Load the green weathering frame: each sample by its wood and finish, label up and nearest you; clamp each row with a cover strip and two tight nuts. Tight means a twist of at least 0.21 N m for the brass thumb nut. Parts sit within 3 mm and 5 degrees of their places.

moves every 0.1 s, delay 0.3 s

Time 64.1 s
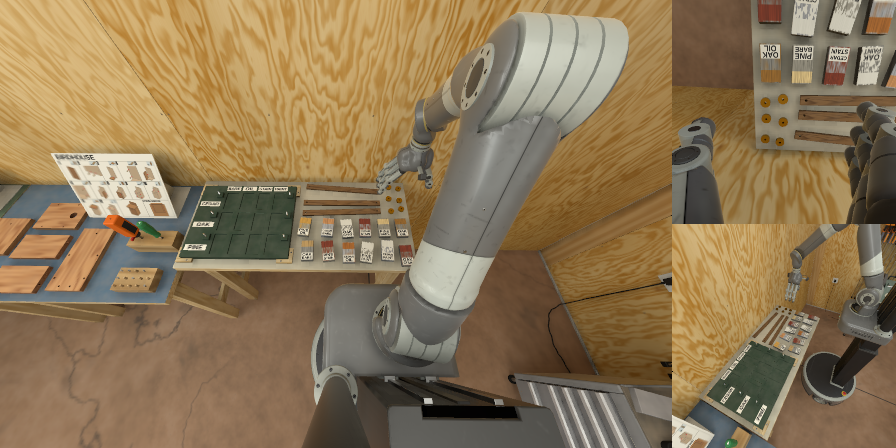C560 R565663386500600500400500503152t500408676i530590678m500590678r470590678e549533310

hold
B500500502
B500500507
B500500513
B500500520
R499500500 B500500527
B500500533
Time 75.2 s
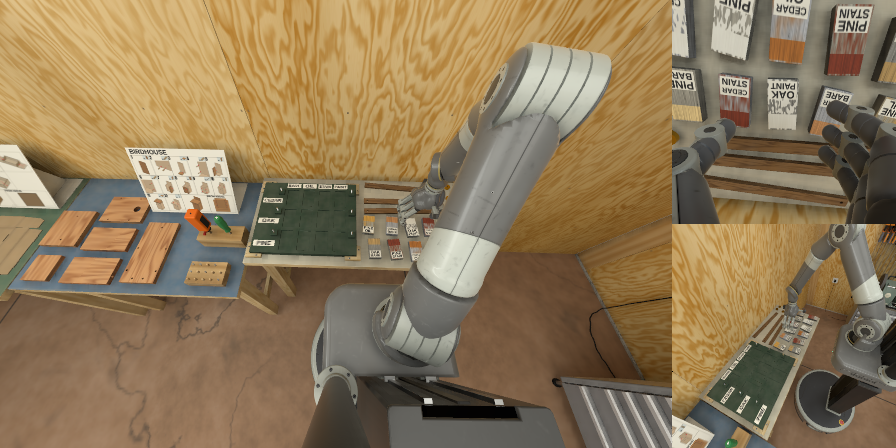C560 R584699371499600500400499495094t500434676i530552678m500552678r470552678e565546323

R500505499500499500500t500511500i500495500m500495500r500495500
Rt500511500i500496500m500496500r500496500
Rt500512500
R500499500t500507500i500499500m500499500r500499500
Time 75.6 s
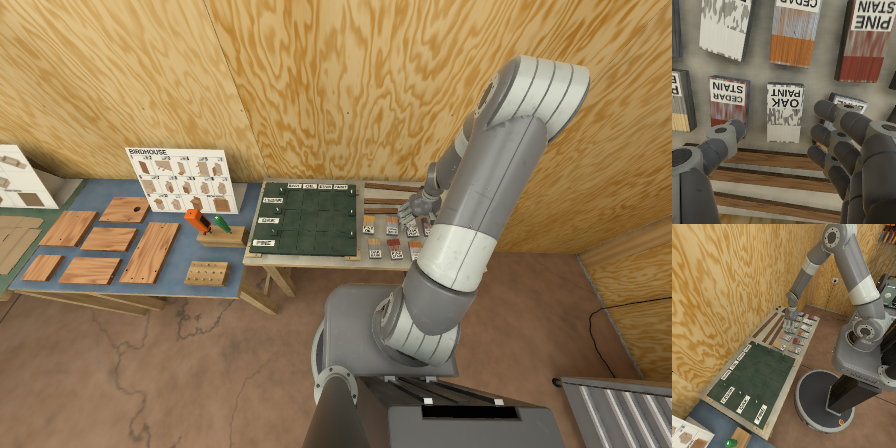C560 R585705371500600500400500494069t500447676i530540678m500540678r470540678e567549326

Rt500506499i500496499m500496499r500496499
Rt500503500i500499500m500499500r500499500
Rt500506500i500497500m500497500r500497500
Rt500515497i500493499m500493499r500494499
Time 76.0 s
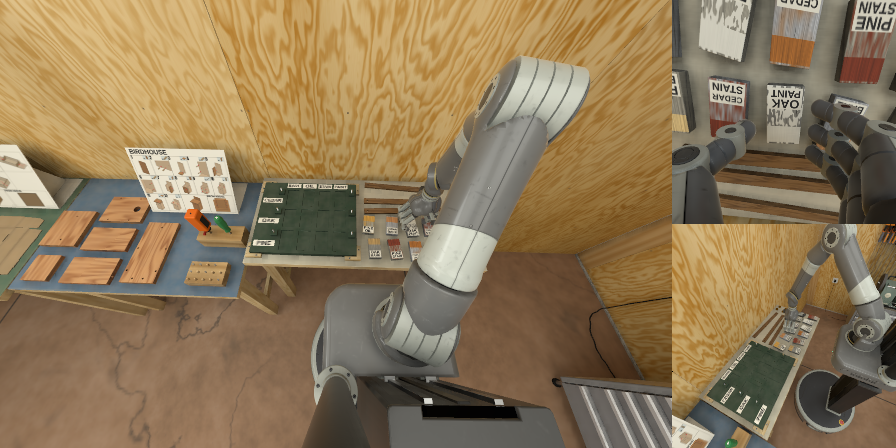C560 R585705371500600500400500494056t500457676i530537678m500537678r470536678e567549326

R500502500t500503500i500499500m500499500r500499500
R500507500t500499500i500503500m500503500r500503500
R500512500
R500515500
R500516499
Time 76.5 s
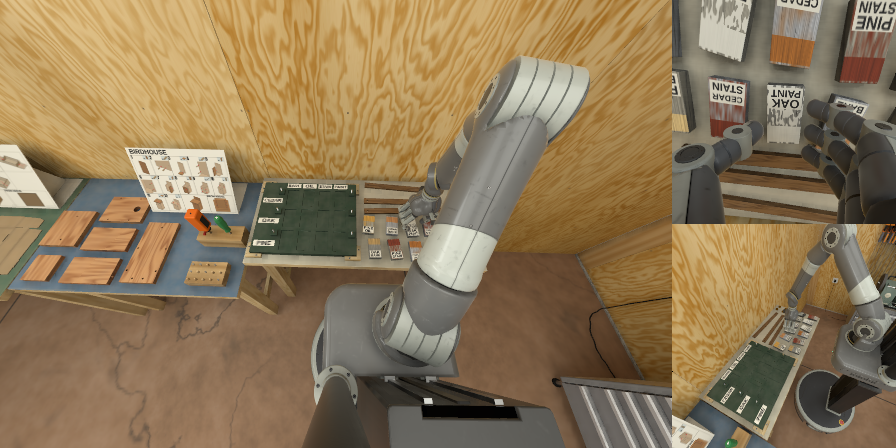C560 R585706371500600500400500494045t500465675i530533677m500533677r470534677e568550327

R500514499
R500511499
R500507500
R500504500
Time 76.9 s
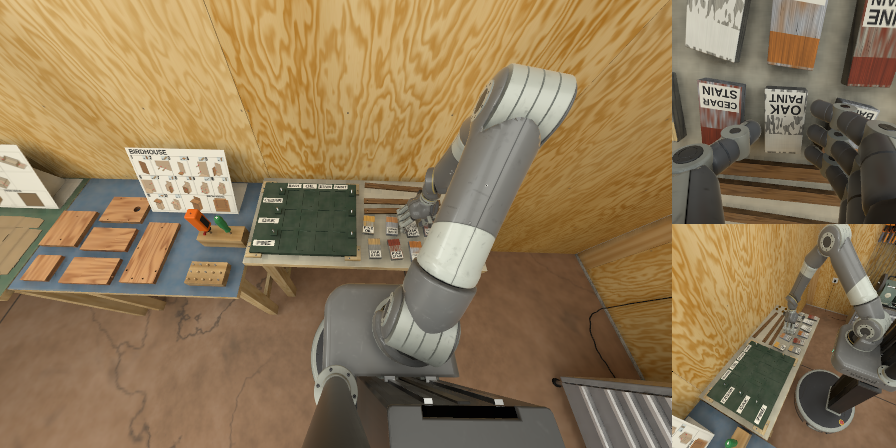C560 R585712371500600500400500494053t500461675i530537678m500537678r470537678e569555331

hold
hold
hold
Rt500504500i500496500m500496500r500496500
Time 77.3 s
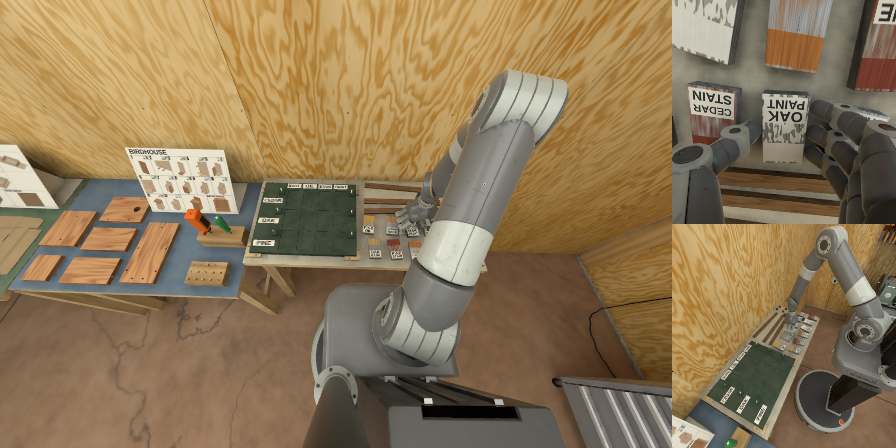C560 R585715371500600500400500494053t500461675i530537678m500537678r470538678e570556332

hold
Ri500496500m500496500r500496500
Ri500500501m500500501r500500501
Rt500511498i500495499m500495499r500495499
Rt500520494i500490498m500490498r500490498
